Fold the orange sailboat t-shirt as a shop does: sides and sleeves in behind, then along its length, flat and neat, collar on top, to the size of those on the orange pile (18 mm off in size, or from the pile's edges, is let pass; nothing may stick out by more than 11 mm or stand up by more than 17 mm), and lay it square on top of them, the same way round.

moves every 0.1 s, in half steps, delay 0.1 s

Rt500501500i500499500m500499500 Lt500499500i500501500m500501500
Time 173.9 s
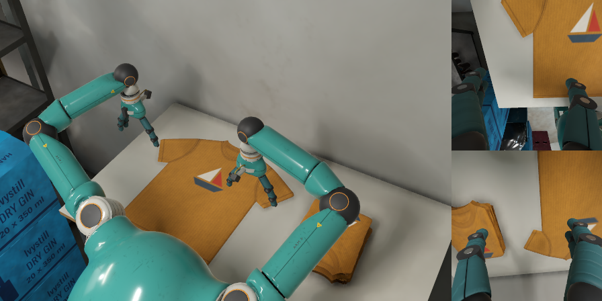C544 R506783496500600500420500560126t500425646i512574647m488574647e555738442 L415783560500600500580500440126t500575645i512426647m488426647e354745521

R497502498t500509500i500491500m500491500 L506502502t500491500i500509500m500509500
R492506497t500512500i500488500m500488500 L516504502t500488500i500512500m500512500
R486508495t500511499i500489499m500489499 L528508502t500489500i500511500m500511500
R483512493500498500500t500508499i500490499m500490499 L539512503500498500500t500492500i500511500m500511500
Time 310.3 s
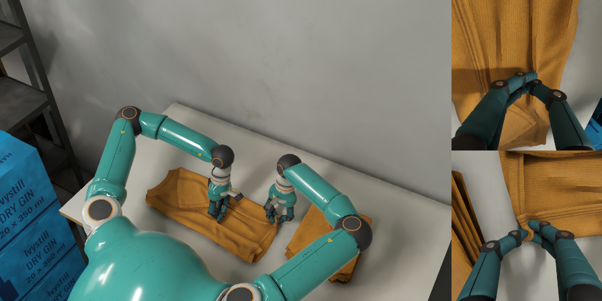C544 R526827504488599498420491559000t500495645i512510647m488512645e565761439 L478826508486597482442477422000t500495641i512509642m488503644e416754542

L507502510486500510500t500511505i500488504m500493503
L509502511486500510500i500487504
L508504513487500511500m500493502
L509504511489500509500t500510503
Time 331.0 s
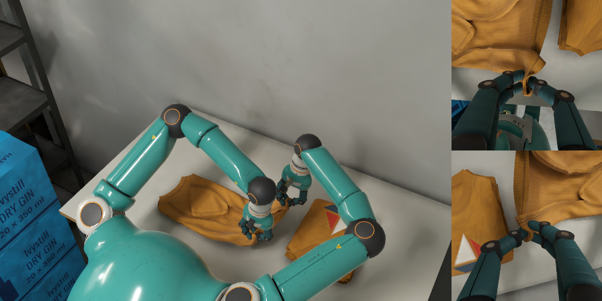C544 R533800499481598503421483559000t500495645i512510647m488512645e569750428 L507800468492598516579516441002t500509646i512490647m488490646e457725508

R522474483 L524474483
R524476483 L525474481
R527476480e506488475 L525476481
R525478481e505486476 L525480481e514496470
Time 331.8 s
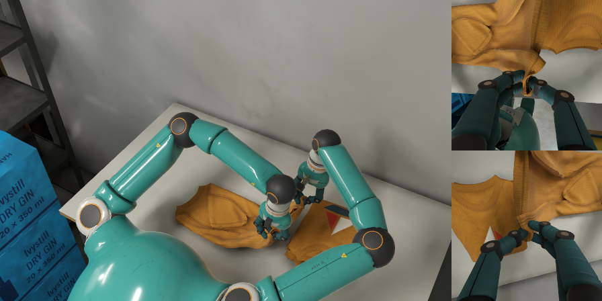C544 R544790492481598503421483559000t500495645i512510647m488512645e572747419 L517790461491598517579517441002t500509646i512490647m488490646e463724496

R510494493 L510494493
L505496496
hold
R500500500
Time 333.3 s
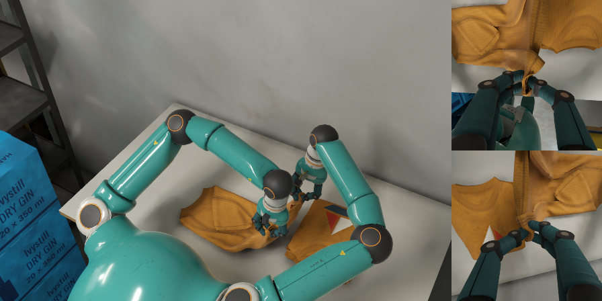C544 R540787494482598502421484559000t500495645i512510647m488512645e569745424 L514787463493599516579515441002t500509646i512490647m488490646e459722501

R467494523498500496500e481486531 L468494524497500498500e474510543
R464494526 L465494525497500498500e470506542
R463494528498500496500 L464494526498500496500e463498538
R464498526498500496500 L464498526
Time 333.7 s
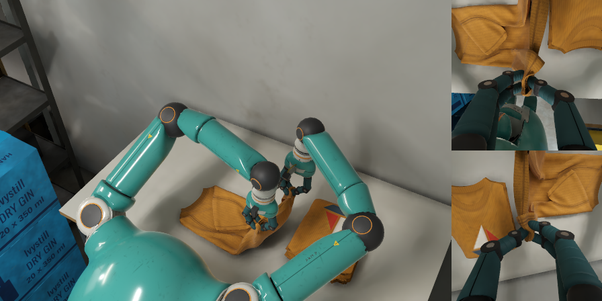C544 R533785499485599501420487559000t500495645i512510647m488512645e565743431 L507786468495599514580512441002t500509646i512490647m488490646e452723510

R463500525498500496500 L464500526497500498500
R462500527498500496500 L464500526497500498500
R462502529496500495500 L463502528498500496500
R463504528496500495500 L462504527496500495500
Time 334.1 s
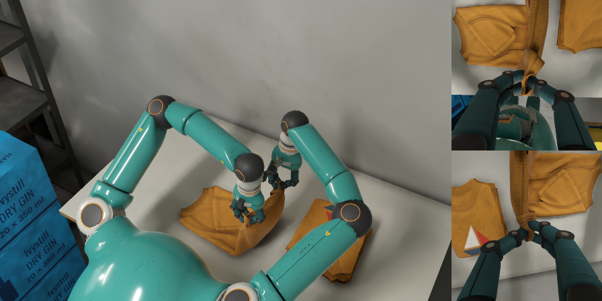C544 R526785504487599499420490559000t500495645i512510647m488512645e561742437 L501786473497599512580509440002t500509646i512490647m488490646e446723515

R462506527496500495500 L462506527496500495500
R460506528496500495500 L463506528496500495500
R463506528496500495500e462494537 L464508526496500495500
R464508526496500495500e461492534 L464508526495500497500
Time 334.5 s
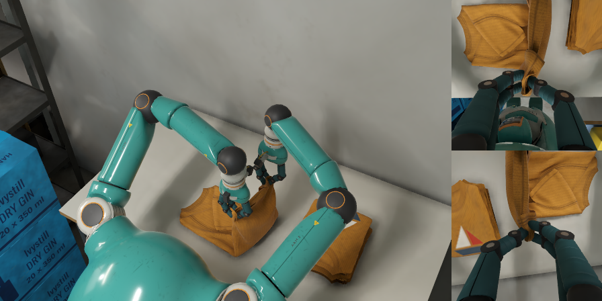C544 R517787511491600495420496560000t500495645i512510647m488512645e551741448 L492787479502600509580504440002t500509646i512490647m488490646e433725525

R464510526496500495500 L465508525495500497500
R464512526496500495500 L467512526496500495500
R467516526498500496500 L467516526498500496500
R468518524498500496500 L467518523497500498500
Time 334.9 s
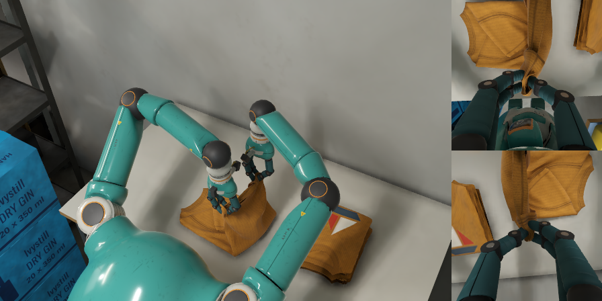C544 R510789516495600493420500560000t500494645i512510647m488512645e544741454 L485789484505600506580499440002t500509646i512490647m488490646e425727529

R468524521498500496500 L468522521495500497500e450514519
R467528523498500496500 L468526524495500497500
R468530524498500496500 L468530524495500497500
R469532522498500496500 L469532522495500497500
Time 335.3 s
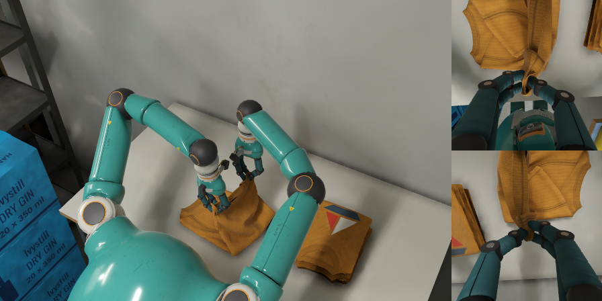C544 R503793521498600491420504560000t500494645i512510647m488512645e537744460 L478794489508600503580495440002t500509646i512490646m488490646e414731534

R471534521498500496500 L469534520498500496500
R471534521498500496500 L471534521498500496500
R471534521498500496500 L471534521495500497500
R471534521498500496500e455514522 L472534522495500497500
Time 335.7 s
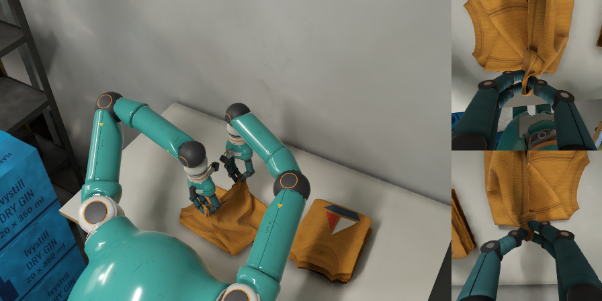C544 R496802527501599489420507559000t500494645i512509647m488512645e526749467 L471802495512599500580491440002t500509646i512490646m488490646e401738537

R472534519498500496500 L473534520496498495500
R475534519 L473536518496500495500e450518501
R475536519498500499500 L475536519496500495500
R476536517498500499500 L477536518498500496500
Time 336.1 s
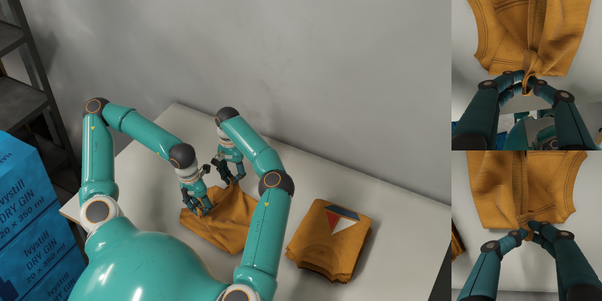C544 R491808530503599487420510559000t500494645i512509647m488512645e519752470 L466808498515599497579486441002t500509646i512490646m488490646e393742538

R478536517498500496500 L477536515498500496500
R482532514 L481532513498500496500
R486524510 L486524510497500498500e474544506
R490518507 L493518507e481576516
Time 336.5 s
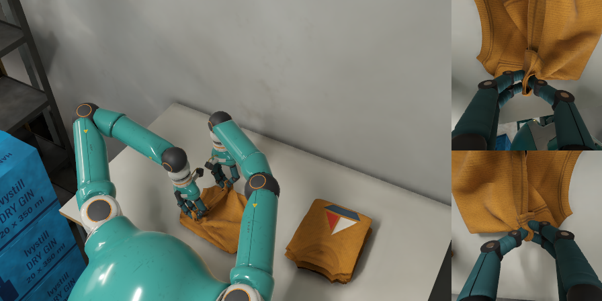C544 R486816534505599486420512559000t500494645i512509647m488512645e511758473 L461816502518598495579483441002t500509646i512491646m488490645e385746538

R493516507498500499500 L493516507500500497500e488592514
R491516506 L493516507
R491516506e487506501 L490516507e488590504
R492514504e480510503 L491514506498498499500e489602505
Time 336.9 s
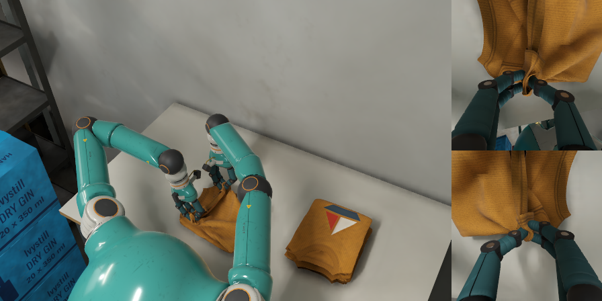C544 R484820535505599485420513559000t500494645i512509647m488512645e506761474 L459820503519598494578481441002t500509646i512491646m488490645e381761540

R494512505 L491516506e488580499
R495508504 L495510504e495536497
R499506502 Le497514500
hold
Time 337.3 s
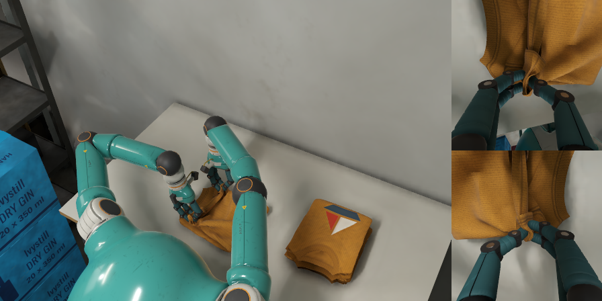C544 R482822536505599485420513559000t500494645i512509647m488512645e503763474 L458823504520598493579480442002t500509646i512491646m488490645e379777540

R500500500498500499500
hold
hold
R500500500
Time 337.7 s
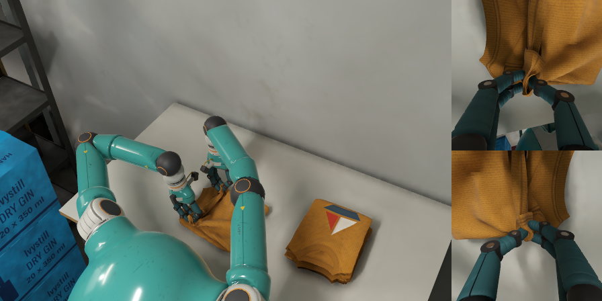C544 R482822536505599485420514559000t500494645i512509647m488512645e502763474 L458823504520598493579480442002t500509646i512491646m488490645e379777540

hold
Rt500524485i500478489m500483493 L499500502t500473483i500521490m500518491
R496500502502500501500t500507494i500493495m500495497 L498498503502500501500t500490493i500507496m500505497
R495500504503500502500t500486500i500510499m500509501 L497498505502500504500t500510499i500490500m500489501
R496498502503500502500t500479501i500516500m500514502 L497500505501500506500t500517499i500483500m500484501
R498498503502500504500t500478501i500518500m500515501 L497500505501500506500t500519500i500482501m500483501
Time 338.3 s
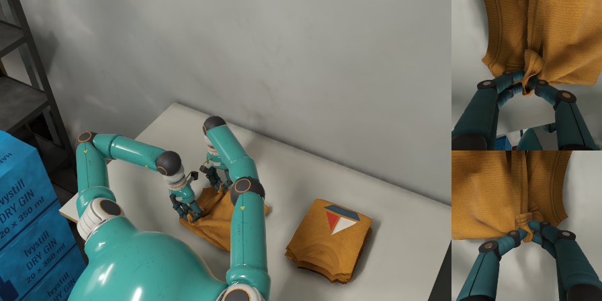C544 R482822537505599486420512559010t500488644i512513646m488516645e503763474 L457822505518598494579482442010t500514645i512487646m488486646e380777541

R495498504502500504500t500487501i500511501m500508501 L498498503502502504500t500512501i500489501m500490501
R495500504502500504500t500496500i500504500 L496498502502502504500t500504500i500496500m500497500
R495500504503500502500t500501500 L495498504502500504500t500499500
R496500502503500502500i500499500m500499500 L497500505504500505500i500501500
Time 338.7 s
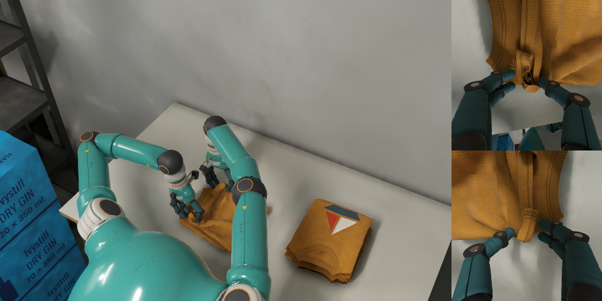C544 R481822538502599488420509559038t500471645i512527647m488527647e503763474 L456822506515599495579485441038t500528645i512473647m488473646e381777541

R496498502502500504500 L498500503503500507500
R497500505502500504500 L498500503501500506500
R497500505 L497498505502500504500
R495500504503500502500 L495498504502500504500
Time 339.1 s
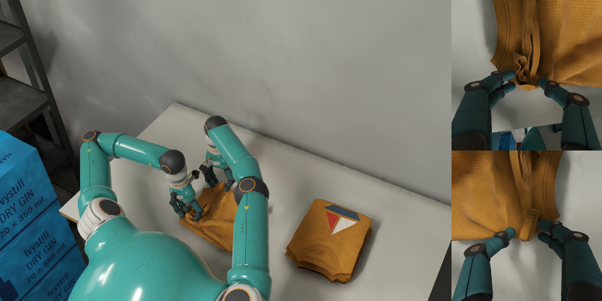C544 R480822538500599489420506559036t500473645i512526647m488526647e504762474 L456822506511599497580489441036t500527645i512474647m488474646e383777541

R496498502 L495498504502500504500
R499498502502500504500 L498500503502500504500
hold
hold
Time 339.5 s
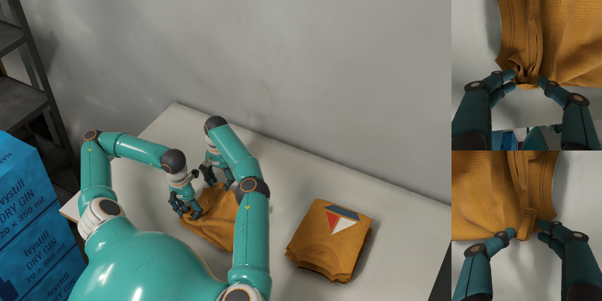C544 R479821539498600491420504559036t500473645i512526647m488526647e505762474 L455822507508600498580492440036t500527645i512474647m488474646e384776542

hold
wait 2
R497502500502500501500 L499500502502500501500
R496502502502500504500 L499500502504500505500
R496500502505500506500 L499500502506500509500
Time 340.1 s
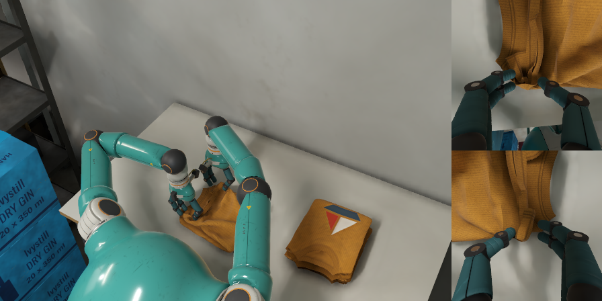C544 R478822539496600492420502559036t500473645i512526647m488526647e506762474 L454822508507600500580495440036t500527645i512474647m488474646e385776542

R497500505506500509500 L498500503509500511500
R494502505508500513500 L495502507512500511500
R491502506510500514500 L494502505512500514500e533490506
R490502507509500511500 L493502507512500514500e528482505
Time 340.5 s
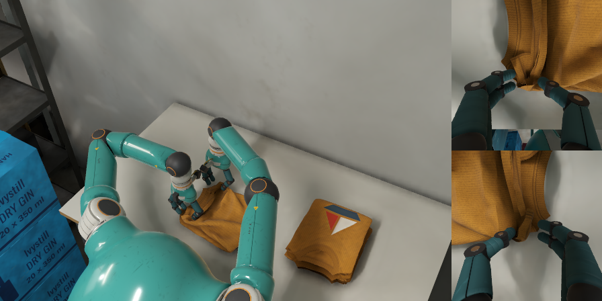C544 R477822541488599498420491559036t500473645i512526647m488526647e513763473 L453822509498600508580506440036t500527645i512474647m488474646e392776543

R490502507507500510500 L491500509512500511500e517480504
R487502508507500510500 L489502509509500509500e509484501
R486500510507500510500 L487502511507500507500e506486499
R487502511507500510500 L487502511509500509500e507484500
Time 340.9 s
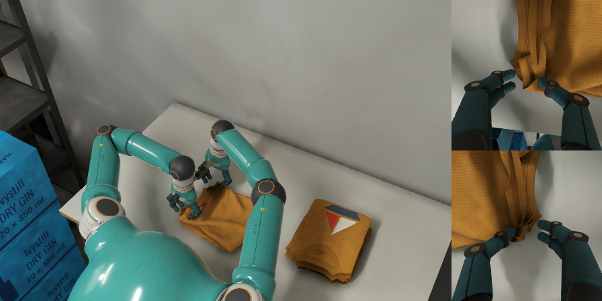C544 R474822542482598503421483559036t500473645i512526647m488526647e516763472 L451823511491599514579515441036t500527645i512474647m488474646e394773544

R487502511506500509500 L486502512509500509500e502484501
R487502511504500508500 L487500511505500506500e496482499
R486500510505500506500 L486500510504500505500e491482499
R486500510505500506500 L486502510504500505500e491482499
